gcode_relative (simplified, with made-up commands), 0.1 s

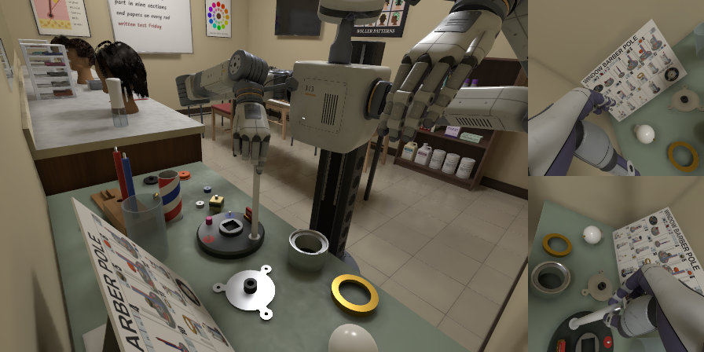R 512 74 221, 0 0 -100, 64 77 0, 4, tips 16 31 125, 18 56 126, 7 45 70, -10 42 61, -22 40 56. L 520 360 383, 0 0 -100, -98 20 0, 96, tips 15 12 123, 21 -106 124, 4 -106 125, -13 -107 122, -28 -104 102. Base. Camera 932 446 470, -69 -58 -44, -66 75 5

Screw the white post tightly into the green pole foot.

T1 G91 G1 X0.0 Y0.0 Z0.0 A0.0 B0.0 C0.0 S0.0
T1 M100 (thumb) -2.4 -10.8 2.8
T1 M100 (index) -1.7 10.1 4.3
